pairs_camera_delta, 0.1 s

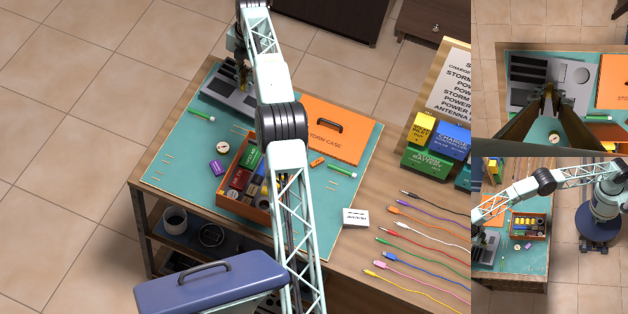R 32 -248 2189, -4 53 84, 85 46 -25, 13. Base. Camera 2612, 4 -54 -84

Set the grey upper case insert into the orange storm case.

position x=+4 y=+6 z=-37 rotation rx=-1.0 ry=+4.6 rz=+7.2 grip=-13 | base forward=+0 left=+0 turn_left=+0.0
